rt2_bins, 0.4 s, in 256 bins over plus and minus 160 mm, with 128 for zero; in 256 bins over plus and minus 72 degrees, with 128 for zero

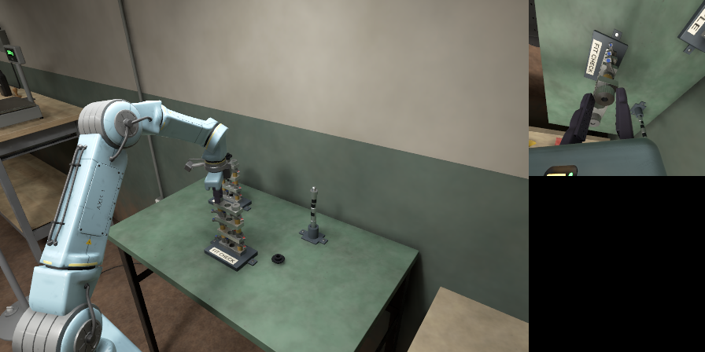R 606 144 207, 1 1 -100, 82 57 2, 33. Base. Camera -26 -592 767, 67 58 -47, 63 -77 -5

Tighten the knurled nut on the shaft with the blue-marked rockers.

0 120 132 128 127 128 213 139 128 128 128
